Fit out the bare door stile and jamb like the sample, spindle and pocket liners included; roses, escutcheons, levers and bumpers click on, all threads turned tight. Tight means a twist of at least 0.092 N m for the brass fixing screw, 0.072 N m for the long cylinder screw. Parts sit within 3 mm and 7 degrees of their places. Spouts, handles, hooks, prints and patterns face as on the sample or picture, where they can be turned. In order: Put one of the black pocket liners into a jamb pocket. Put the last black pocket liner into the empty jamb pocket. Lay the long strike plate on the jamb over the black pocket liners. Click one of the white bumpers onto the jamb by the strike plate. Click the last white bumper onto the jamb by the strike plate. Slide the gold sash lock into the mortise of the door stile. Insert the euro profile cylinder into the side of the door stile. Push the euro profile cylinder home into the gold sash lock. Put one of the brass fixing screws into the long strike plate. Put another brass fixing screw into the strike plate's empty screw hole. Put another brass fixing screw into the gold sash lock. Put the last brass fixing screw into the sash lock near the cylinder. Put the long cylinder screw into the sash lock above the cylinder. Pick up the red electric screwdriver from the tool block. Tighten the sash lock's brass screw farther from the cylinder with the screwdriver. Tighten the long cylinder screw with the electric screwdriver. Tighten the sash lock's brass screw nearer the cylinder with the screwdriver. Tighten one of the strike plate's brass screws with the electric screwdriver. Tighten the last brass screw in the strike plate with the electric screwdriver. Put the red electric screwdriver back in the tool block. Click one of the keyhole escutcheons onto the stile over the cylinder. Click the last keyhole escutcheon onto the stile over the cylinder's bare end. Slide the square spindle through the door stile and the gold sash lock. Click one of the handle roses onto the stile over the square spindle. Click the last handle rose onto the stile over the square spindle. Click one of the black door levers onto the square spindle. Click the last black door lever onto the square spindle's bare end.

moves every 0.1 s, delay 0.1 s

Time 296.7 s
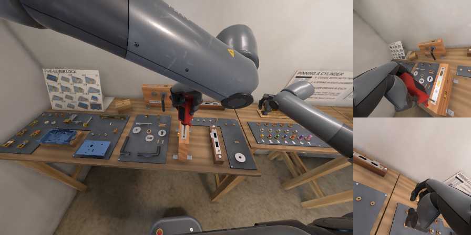C545 R623611375500600499532500595008t518529608i525563609m506544575r487540566e625567262 L510566329501600500577499436035t512479623i526428625m506427625r486457556e448488282

hold
Lt509454480
hold
hold
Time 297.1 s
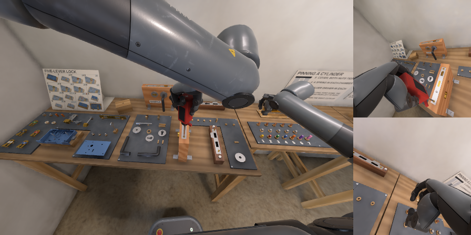C545 R623611375500600499532500595008t518529608i525563609m506544575r487540566e626567262 L510566329501600500578499438035t513479623i526428625m506427625r486457556e449488282

L500492500
L501486500500501500500
L509490500500505500500
L517500499499511500500t509453479e508501501
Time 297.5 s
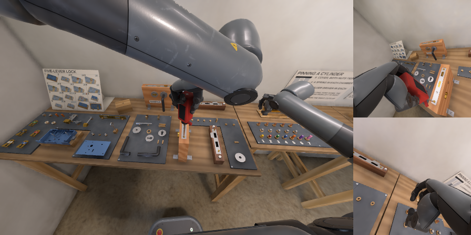C545 R623612375500600499532501595008t518529608i525563609m506544575r487540566e625567261 L510563329501600500578499437035t514479623i526428625m506427625r486457556e448488281

L524509500499515500500e511503504
L528513501500518500500e512505506
L530515501500519500500
L529514500500518499500
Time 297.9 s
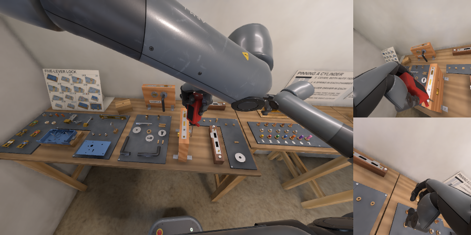C545 R623611375500600499532500595008t518529608i525563609m506544575r487540566e625567262 L519566329501600499563499423035t514479623i526428625m506427625r486457556e452489283

L529515500500518499500
L529516500500519499500t510453479
L529517500500519499500
L529519500500519499500e514510507
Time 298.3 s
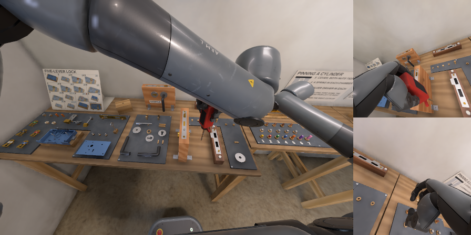C545 R623612375500600499532500595008t518529608i525563609m506544575r487540566e626568262 L532573330501600498540498408035t515479623i526428625m506427625r486457556e458494287

L529520500500518500500
L529521500500518500500
L529522500500519499500
L528521501500518499500
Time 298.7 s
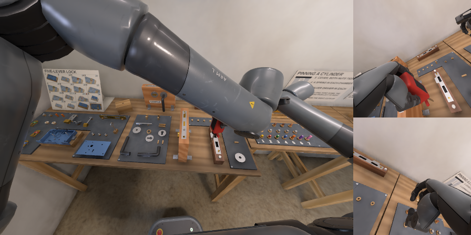C545 R623612375500600499532500595008t518529608i525563609m506544575r487540566e625568262 L543581330500600498517498402035t517479623i526428625m506428625r486457556e464499291

L525520501500516499500
L521518500500514499500
L514515500501509499500e508509503
L506512500501504499500e506505501
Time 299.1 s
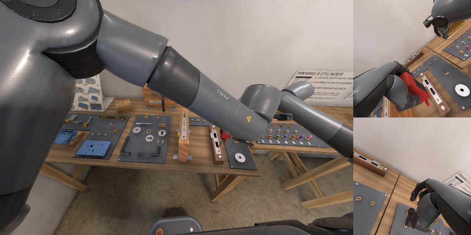C545 R623612375500600499532501595008t518529608i525563609m506544575r487540566e625568261 L556592330500600497489497401035t517479623i526428625m506428625r486457556e469506294

L502507500e503503500
L500503500
hold
hold
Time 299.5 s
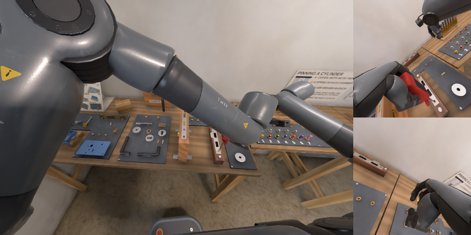C545 R623611375500600499532501595008t518529608i525563609m506544575r487540566e625568262 L558595330501600498486498401035t517479623i526428625m506428625r486457556e471508295

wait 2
L500499499500501500500
hold
L499499500500500500500
hold
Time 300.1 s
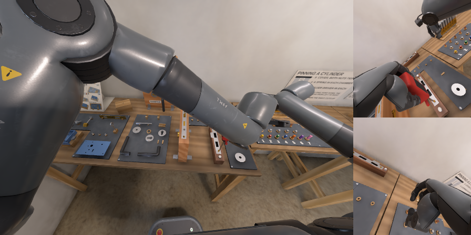C545 R623611375500600499532500595008t518529608i525563609m506544575r487540566e625567262 L558596330501600498485498401035t517479623i526428625m506428625r486457556e471508295

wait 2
L500501500
L500503500501500500500
L499503500
hold
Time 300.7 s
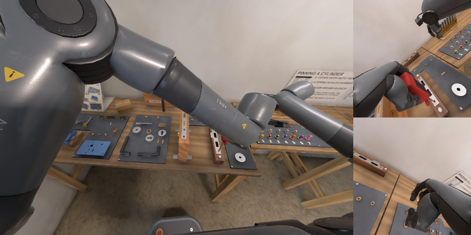C545 R623611375500600499532500595008t518529608i525563609m506544575r487540566e625567262 L558596331501600499485499401035t517479623i526428625m506428625r486457556e471508295

hold
hold
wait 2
L500502500
L500505500
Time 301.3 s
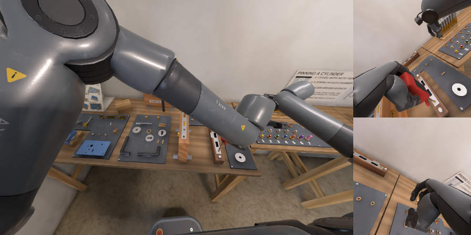C545 R623611375500600499532501595008t518529608i525563609m506544575r487540566e625567262 L557597331501600499485499401035t517479623i526428625m506428625r486457556e471508295

L500506499500501500500
L499506499
L499507499500501500500
hold
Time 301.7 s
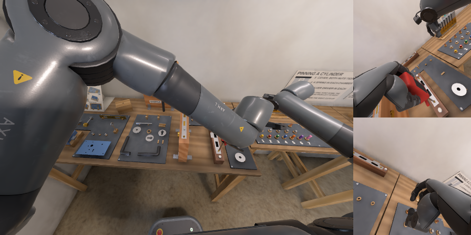C545 R623611375500600500532500595008t518529608i525563609m506544575r487540566e626568262 L558598331501600499484500401035t517479623i526428625m506428624r486457556e472509296

hold
L499506500500501501500
hold
hold
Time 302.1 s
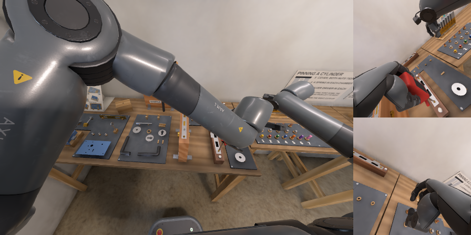C545 R623611375500600499532500595008t518529608i525563609m506544575r487540566e626568262 L558598331501600500483500401035t517479623i526428625m506428624r486457556e471509296

L500506500499501500500
hold
L499506500500501500500
hold
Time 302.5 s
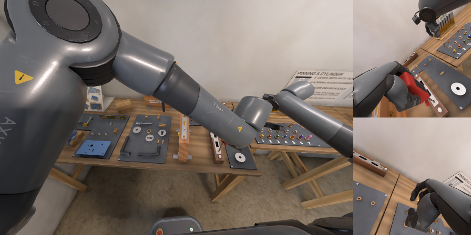C545 R623611375500600499532500595008t518529608i525563609m506544575r487540566e626567262 L558599331501600499482499402035t517479623i526428625m506428624r486457556e471510296

L499506499500501501500
hold
hold
L500505500500501500500
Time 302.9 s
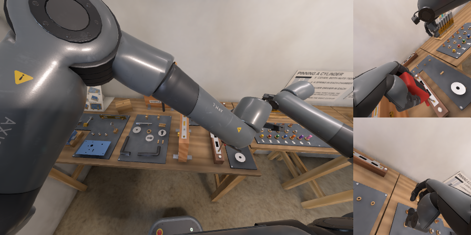C545 R623611375500600499532500595008t518529608i525563609m506544575r487540566e626567262 L558599331501600499482500402035t517479623i526428625m506428624r486457556e471510296

L500506500
hold
L499506500500501501500
hold
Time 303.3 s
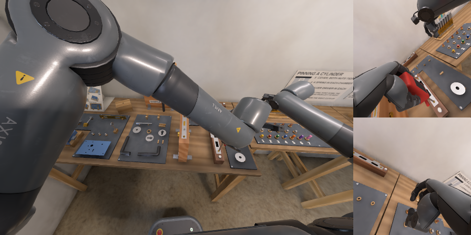C545 R623611375500600499532500595008t518529608i525563609m506544575r487540566e626567262 L558599331501600499481500402035t517479623i526428625m506428624r486457556e471510296

L499505500500501500500
L499506500500501500500
hold
hold
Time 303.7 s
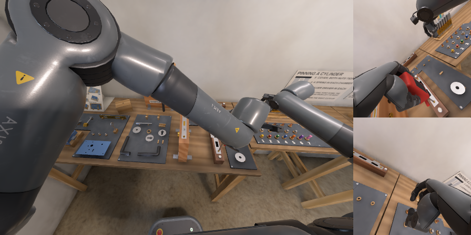C545 R623611375500600499532500595008t518529608i525563609m506544575r487540566e626567262 L558599331501600500479500402035t517479623i526428625m506428624r486457556e471510296

L499506499500501500500
hold
L499506500500501501500
hold
